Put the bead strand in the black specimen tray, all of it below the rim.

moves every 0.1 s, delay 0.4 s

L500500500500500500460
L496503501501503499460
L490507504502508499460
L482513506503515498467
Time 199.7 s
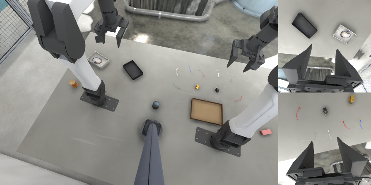C565 R615627335498600499406499535075 L465616363501600499406501535075

L475520508504521498500
L470524509505527498500
L469526511506531497500
L469527513506533497500
L469527516506535497500
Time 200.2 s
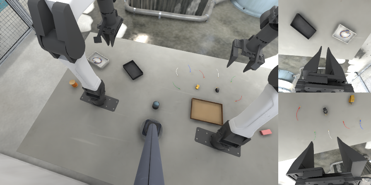C565 R615627335498600499406499535075 L462618364501600499409501540018

L469527518506535497500
L469526519507536497500
L469527519507536497500
L469528519506536497500
L468531518505533497500
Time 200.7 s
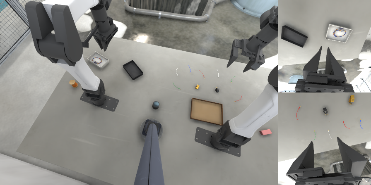C565 R615627335498600499406499535075 L453626365502600500422502562018

L466536518503529497500
L467536517501523497500
L471534516
L478528514
L485520511
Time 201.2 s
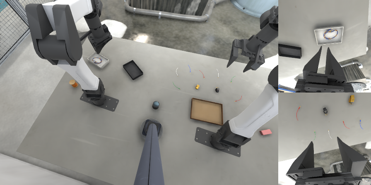C565 R615627335498600499406499535075 L442635369505600502445501583018

L491513508
hold
L498508502500503499500
hold
hold
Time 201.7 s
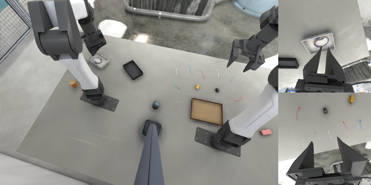C565 R615627335498600499406499535075 L434643373506600501458502591018

L503511501499502499500
L506517505498504499500
L508523507498505499500
L509529509
L509531508499505499500
L508532506
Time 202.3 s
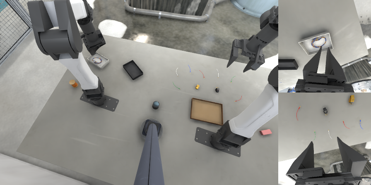C565 R615627335498600499406499535075 L433643375506600503460500592018

L505530504
L503527503501503499500
L502522502
L502516503
hold
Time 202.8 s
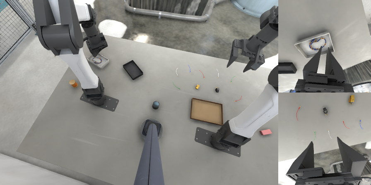C565 R615627335498600499406499535075 L435651376506600500463502593018

hold
hold
L502512502501502499497
hold
L502512502501502499497
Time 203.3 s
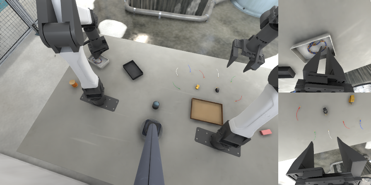C565 R615627335498600499406499535075 L435654376506600500464502593018

hold
L502512503501502499497
hold
L502512503501502499497
hold
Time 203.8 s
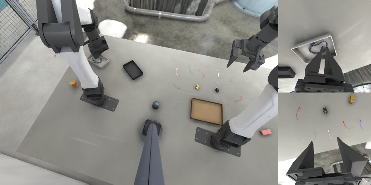C565 R615627335498600499406499535075 L435654376506600500464502593012

hold
hold
hold
hold
hold
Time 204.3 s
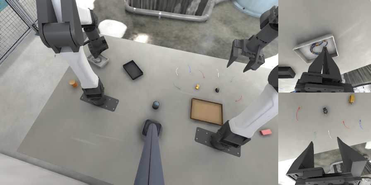C565 R615627335498600499406499535075 L435654376506600500464502593003

L501492503502500500500
L500473503504499501500
L502455502505499502500
L504439499507498503500
L508425498510498504500
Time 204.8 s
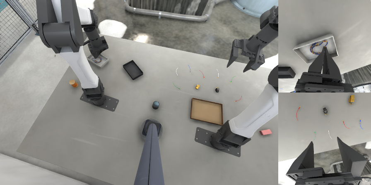C565 R615627335498600499406499535075 L435654376506600500464502593003

L511422492510498504500
L512423485507497504500
L512425482505496504500
L511429481504496504500
L511434482504496505500
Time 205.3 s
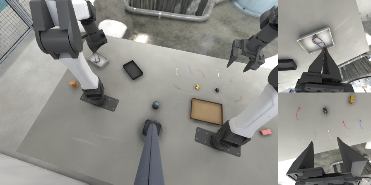C565 R615627335498600499406499535075 L436639378504599510463492593003

L510444482503496504500
L508456483
L504470485500496503500
hold
hold
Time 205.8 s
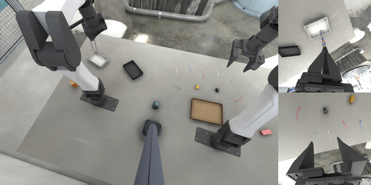C565 R615627335498600499406499535075 L440619376502598518462484591003

hold
hold
hold
hold
hold
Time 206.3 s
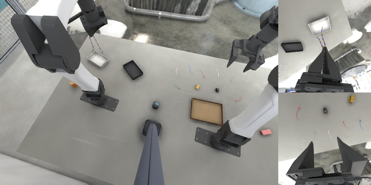C565 R615627335498600499406499535075 L442611373499598518460484590003

hold
hold
hold
hold
hold
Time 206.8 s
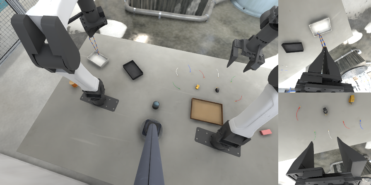C565 R615627335498600499406499535075 L442611372499599517460484590003

hold
L501493499
L509494495501499500500
L519495490500498499500
L534494484500496496500
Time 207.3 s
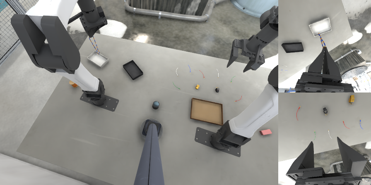C565 R615627335498600499406499535075 L442611372499599517460484590003

L549494480499494494500
L562497477497491493500
L572501476496488493500
L580503477496486492500
L584504479497484491500
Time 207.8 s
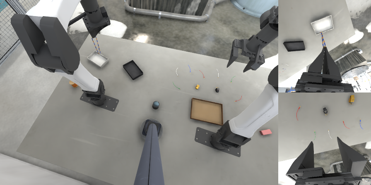C565 R615627335498600499406499535075 L446611371500599517461485591003

L584506480497483490500
L579508481498482491500
L564518483496484494500
L547530486494486499500
L531540489492490502500
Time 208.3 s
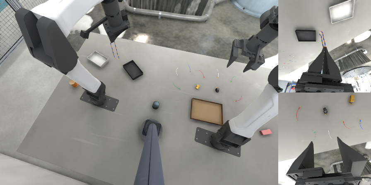C565 R615627335498600499406499535075 L469612364505599513456491590003

L520549490492494504500
L513556488492499504500
L512558486494503503500
L514558485497506501500
L516557484498507500500
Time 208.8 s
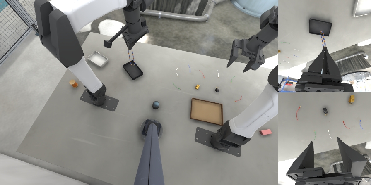C565 R615627335498600499406499535075 L487618358507599509446496584003

L517555485499508499500
L516553487500507498500
L515550491500505498500
L512547493
L510540496501502497500
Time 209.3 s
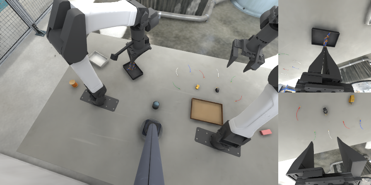C565 R615627335498600499406499535075 L489636352500600501450499587003

L508533497
L507523498
hold
hold
L504508499500500499500
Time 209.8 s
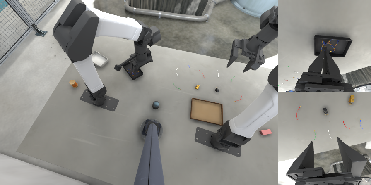C565 R615627335498600499406499535075 L491650348500600500455500589003

hold
hold
hold
hold
hold
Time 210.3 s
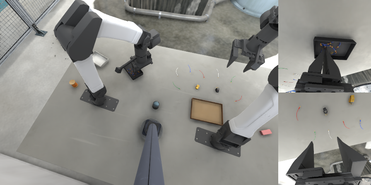C565 R615627335498600499406499535075 L491653348501600501456500590003

hold
hold
hold
hold
hold
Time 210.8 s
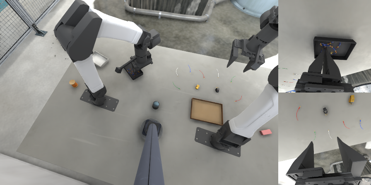C565 R615627335498600499406499535075 L491653348501600501456499590003

hold
L504506498500500499523
L504502498
L504488499501500498500
L503472499501500497500
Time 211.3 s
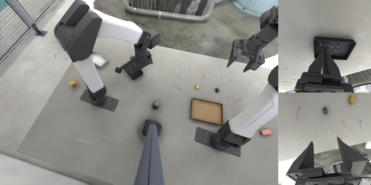C565 R615627335498600499406499535075 L491653348501600501456499590003

L501455497502500496500
L498440494
L496433491503500495500
L490436486502500497500
L486447482500500499500
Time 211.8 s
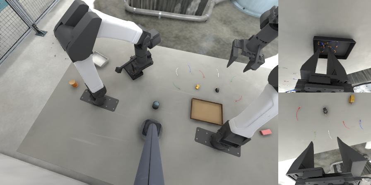C565 R615627335498600499406499535075 L491651348501600502456499590026

L484459481
L486472484
hold
L495488492
hold
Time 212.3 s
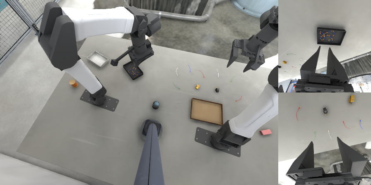C565 R615627335498600499406499535075 L491633348508599507456497590026

hold
hold
hold
hold
hold
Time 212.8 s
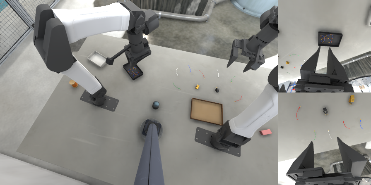C565 R615627335498600499406499535075 L487629345505600504456498590026

hold
hold
hold
hold
hold
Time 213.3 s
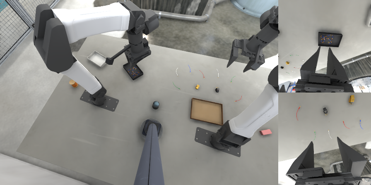C565 R615627335498600499406499535075 L487629344504600504456498590026

hold
hold
hold
hold
hold
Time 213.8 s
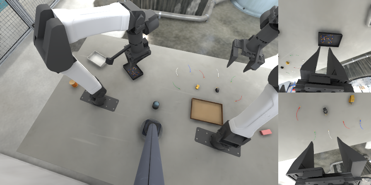C565 R615627335498600499406499535075 L487629344504600504456498590026

done
